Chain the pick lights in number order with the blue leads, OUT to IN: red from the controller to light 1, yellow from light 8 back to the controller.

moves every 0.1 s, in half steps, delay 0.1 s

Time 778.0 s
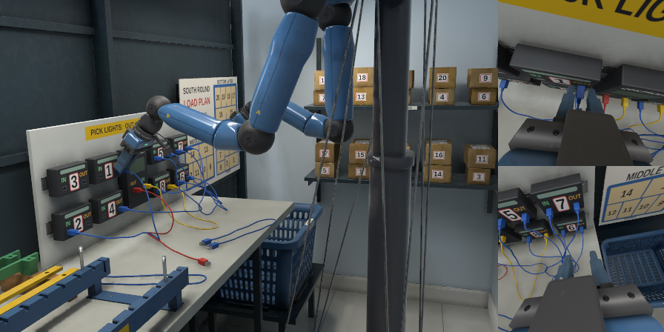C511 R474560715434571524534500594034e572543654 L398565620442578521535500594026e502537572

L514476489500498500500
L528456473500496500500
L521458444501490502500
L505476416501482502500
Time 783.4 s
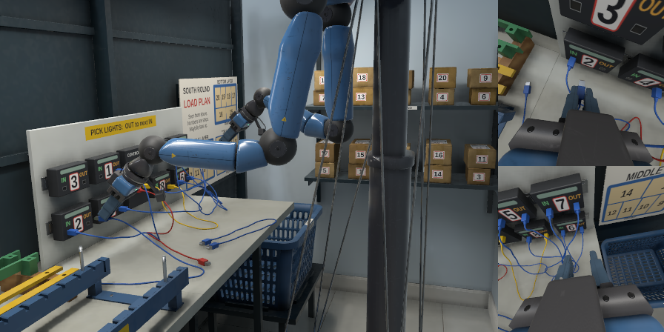C511 R473560715434571524534500594034e572543654 L398588572437576513521500598015e515542557

L477540531502518499500
L470516517
L477504508
L488500503
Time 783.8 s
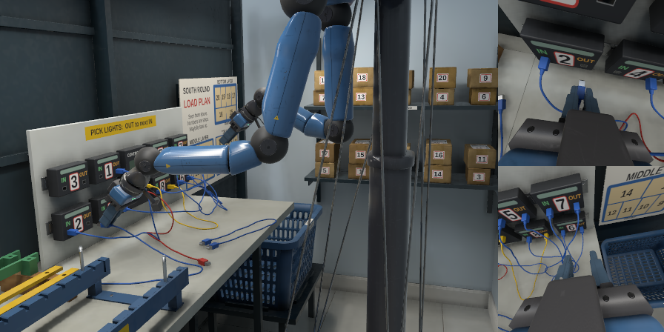C511 R473560715434571524534500594034e572543654 L394596581440577522534500594015e507540559

L497498502
hold
hold
hold
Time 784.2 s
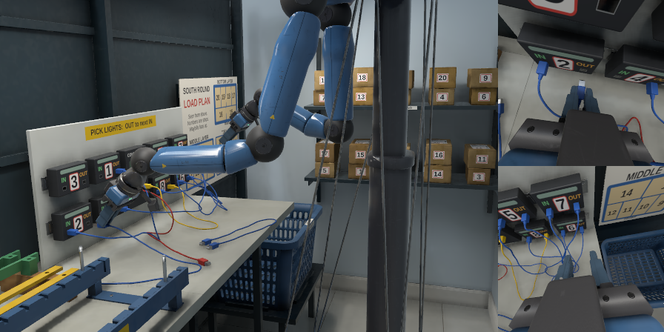C511 R474560715434571524534500594034e572543654 L393596581440577522534500594015e507540559

hold
L492498503
L486496504499500498500
L483494504
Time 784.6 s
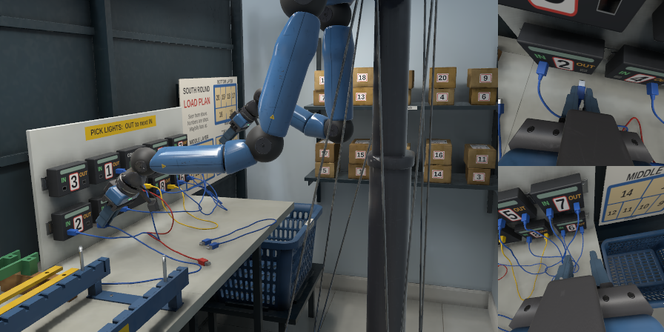C511 R473560715434571524534500594034e572543654 L392596581440577522534500594015e506540559

L484496505
L483498506
L484500505
L484500505
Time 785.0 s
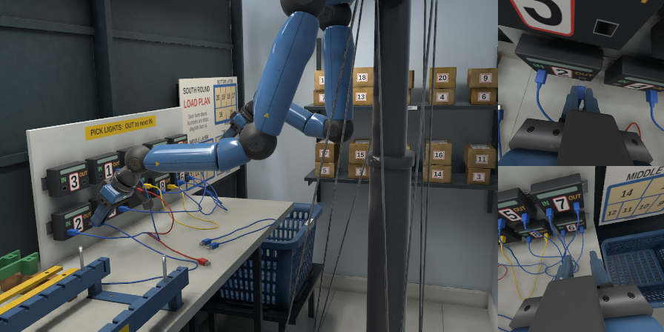C511 R473560715434571524534500594034e572543654 L388595583440577522534500594015e501538560

L483500506
L478500507502502503500
L472502509
L474502507501500504500
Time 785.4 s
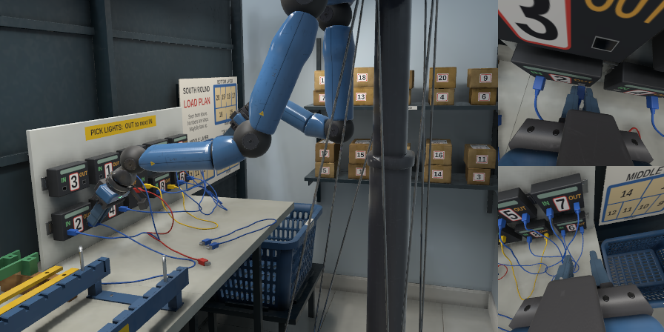C511 R474560715434571524534500594034e572543654 L385596583440577523535499594015e497536560

hold
hold
hold
L494500502500500500500
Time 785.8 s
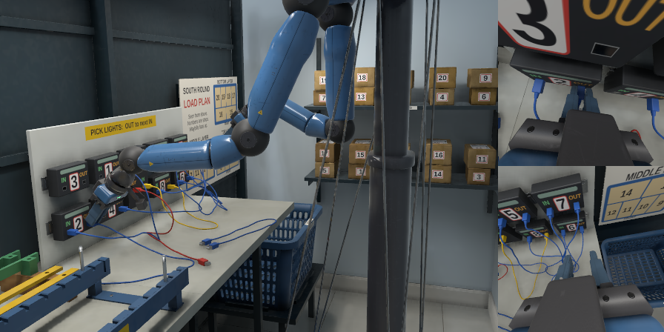C511 R474559714433571524534500594034e572543654 L384596584440577522535500594015e497536561

L502498499499500498500
L503496498
hold
hold
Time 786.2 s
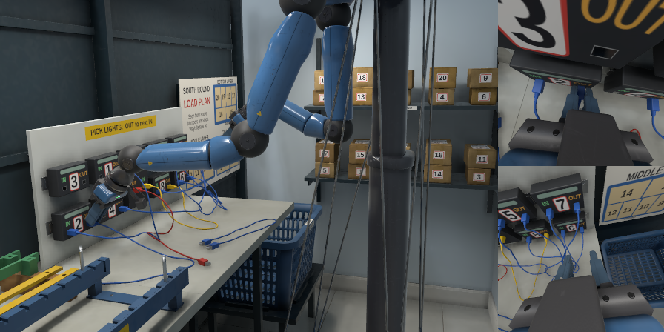C511 R473560715434571524534500594034e572543654 L384596584441578522535500594015e498537561

hold
L503498501500498500511
hold
hold
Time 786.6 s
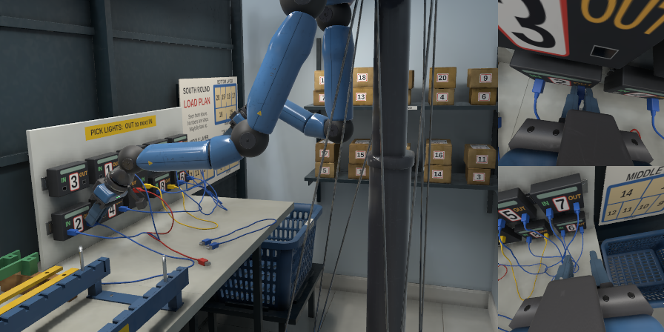C511 R473560715434571524534500594034e572543654 L384596584441578522534500594015e498537561

hold
hold
hold
L503496498500500500494
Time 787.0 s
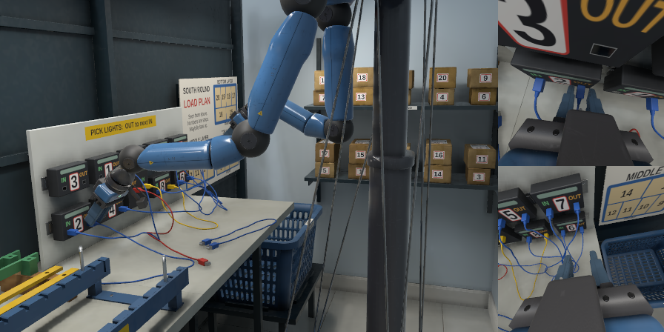C511 R474560715434571524534500594034e572543654 L385595584441578521534500594026e498537561

L520478487
L540464474500494500500
L556484454501482502500
L565514434501472502500
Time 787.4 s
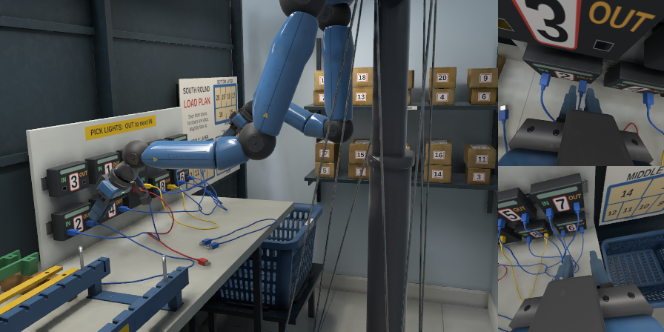C511 R473560715434571524534500594034e572543654 L391590579440577519531500595020e508540559

L565530424499468503500
L562536424499466503500
L562538424499464503500
L561538422499464503500
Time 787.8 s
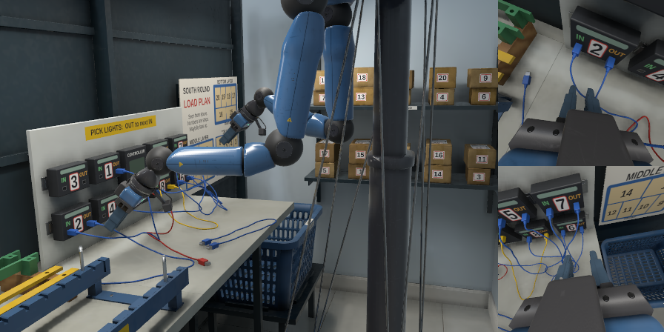C511 R474560715434571524534500594034e572543654 L403596565436577506510500600020e520543557

L562538424499466503500
L564536423499466503500
L565536424499464503500
L559536426499466503500
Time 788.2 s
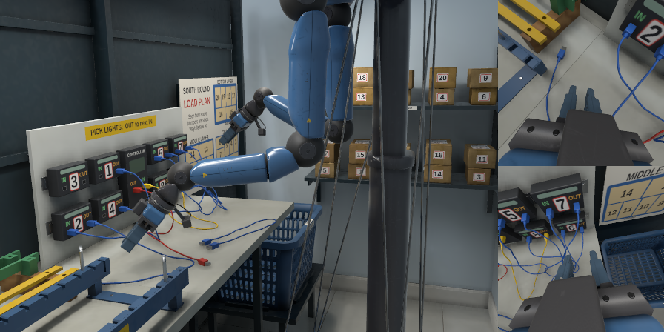C511 R473560715434571524534500594034e572543654 L419605546435575487480500598020e536543556

L523534433499474503500
L487530444500484500500
L475528466500492500500
L484528486
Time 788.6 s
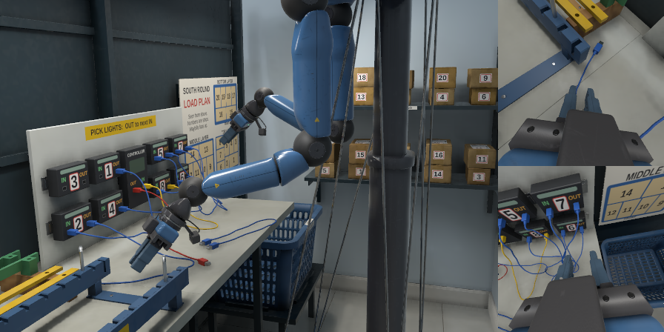C511 R474560715434571524534500594034e572543654 L423612533437574477464499593020e535543556

L493520497
L497508499
L500502500
hold
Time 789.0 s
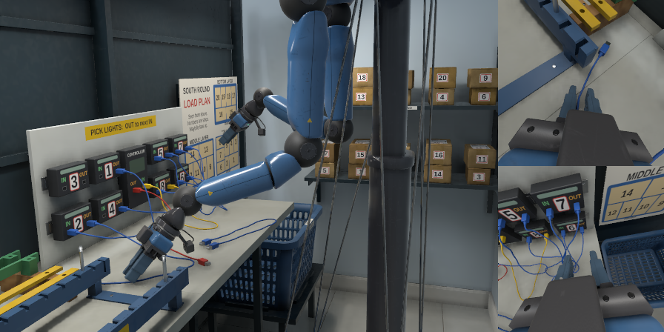C511 R473560715434571524534500594034e572543654 L420617531437574476463499593020e531543556

hold
L500500500500500500480
hold
hold
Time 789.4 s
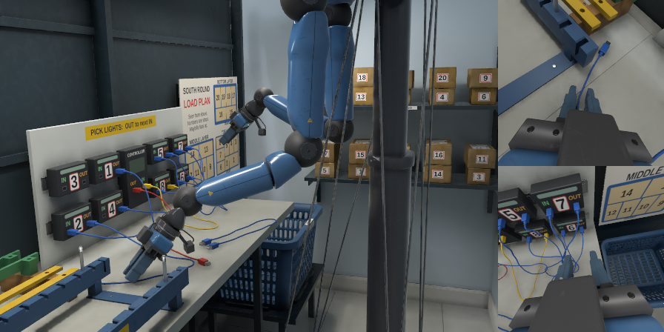C511 R473560715434571524534500594034e572543654 L421617531437574476463499593020e531543556

hold
hold
hold
hold
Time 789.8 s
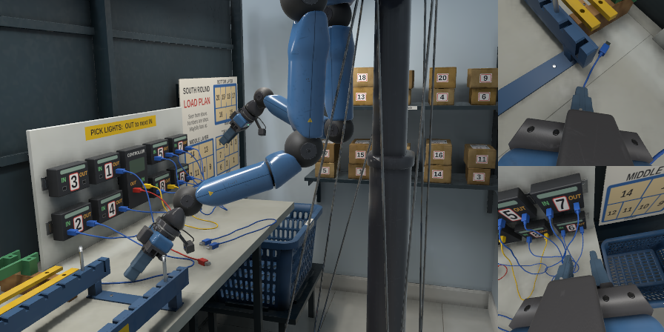C511 R473560715434571524534500594034e572543654 L421616531437574475463499593000e531543556

hold
L502502503499498498500
L508500519499492498500
L516500535500486500500
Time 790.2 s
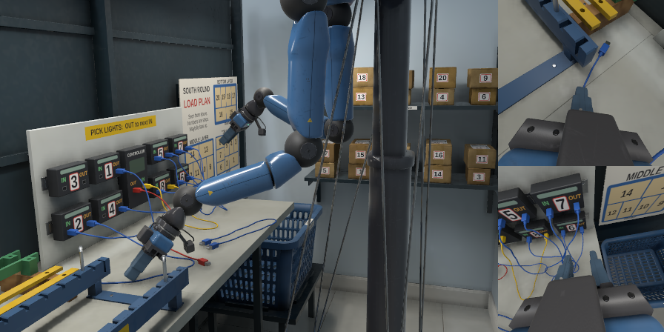C511 R473560715434571524534500594034e572543654 L421616533438574473461500592000e531543556

L520498542500482500500
L518496543500482500500
L518496543500484500500
L521498544502484499500
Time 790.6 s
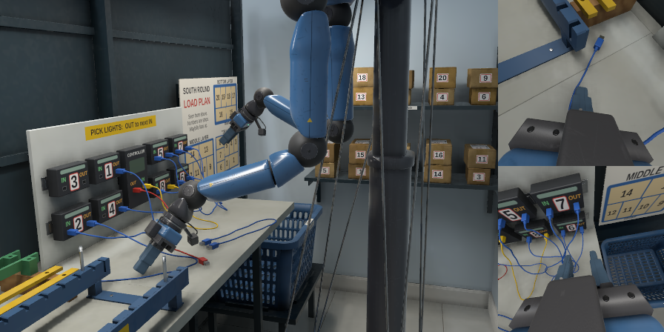C511 R473560715434571524534500594034e572543654 L426616542442574465449500586000e534543556

L521500544501486502500
L518500543501488502500
L516500535500490500500
L512498526500492500500
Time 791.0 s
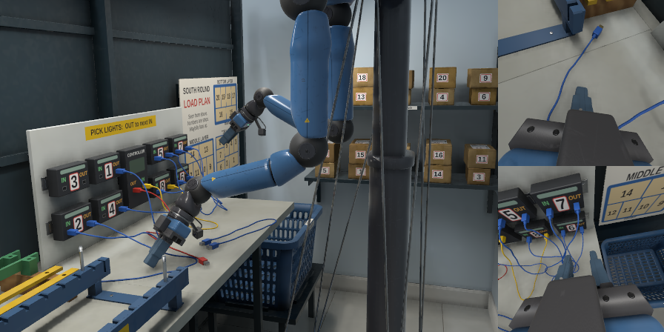C511 R473560715434571524534500594034e572543654 L430616551445574460441500581000e534543555

L509500518
L505500511502498499500
hold
L499500503
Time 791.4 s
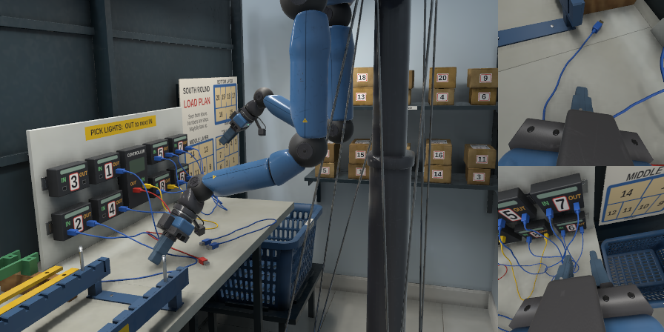C511 R473560715434571524534500594034e572543654 L431616554447574459439499579000e534543555

hold
hold
L502500499500500500526
hold
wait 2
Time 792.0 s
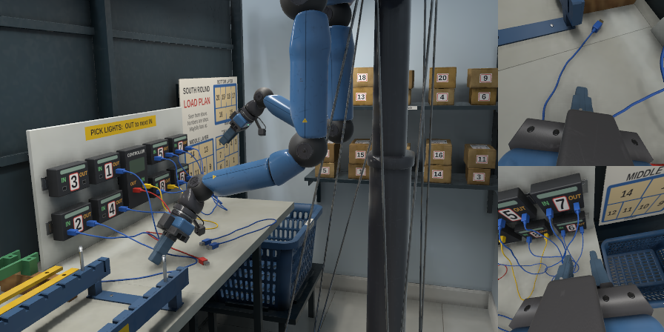C511 R473560715434571524534500594034e572543654 L431616554447574459439499579003e534543555

hold
hold
L500494500500500500508
L502468503
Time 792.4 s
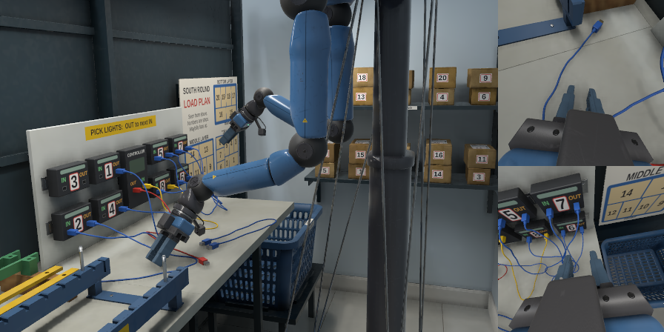C511 R473560715434571524534500594034e572543654 L431616554447574459439499579026e534543555

L499442503
L470444484
L437460462501500497500
L419480452
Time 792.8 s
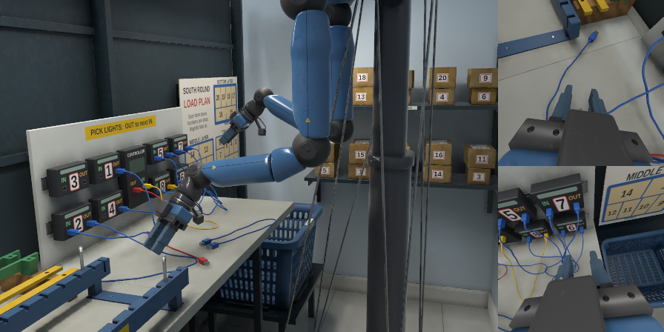C511 R474560715434571524534500594034e572543654 L429607553447574460439499579034e535543555

L416500452501500497500
L423516455
L437524462502500499500
L458522475502500499500
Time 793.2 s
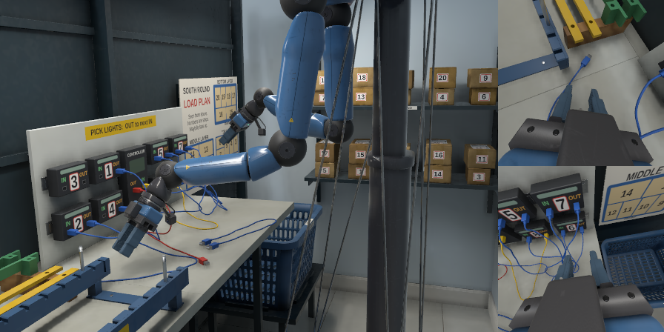C511 R473560715434571524534500594034e572543654 L409607542448576460439500579034e515542557

L476516485
L487510492
L492504495
L496502498
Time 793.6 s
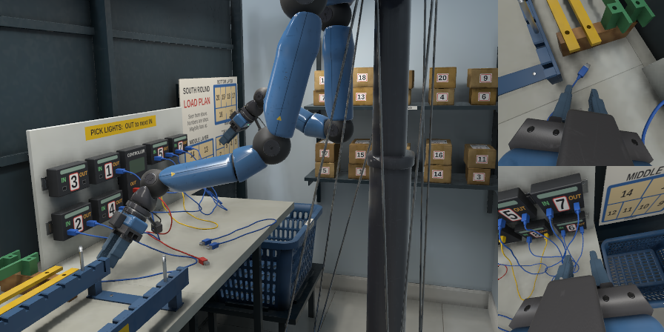C511 R473560715434571524534500594034e572543654 L404610539449576461439500579034e510541557

hold
L500500500
hold
hold
L482510488
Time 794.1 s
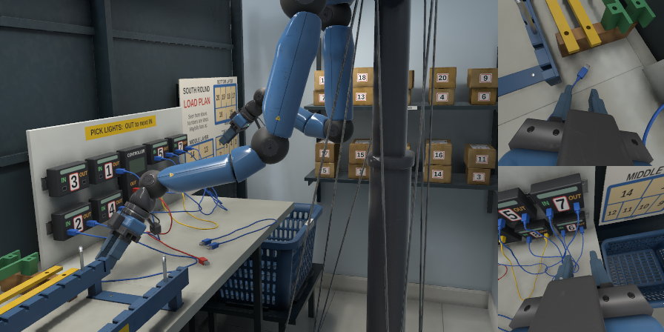C511 R473560715434571524534500594034e572543654 L404610538449576461439500579034e510541557

L464520473
L455522467
L459522470
L470516476
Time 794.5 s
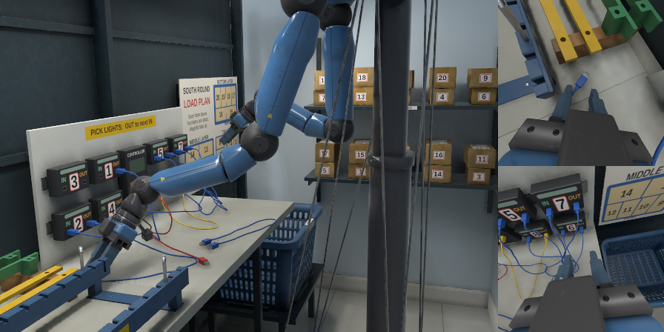C511 R474560715434571524534500594034e572543654 L397614534449576460439500579034e501538556

L483510485
L493504493
hold
hold
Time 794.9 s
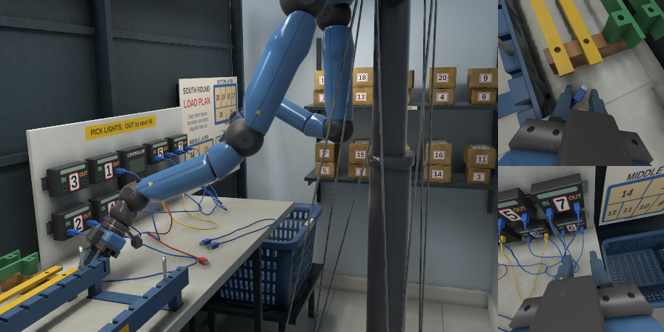C511 R473560715434571524534500594034e572543654 L392616530449576461439500579034e494535555

L500498500502500499466
hold
hold
hold
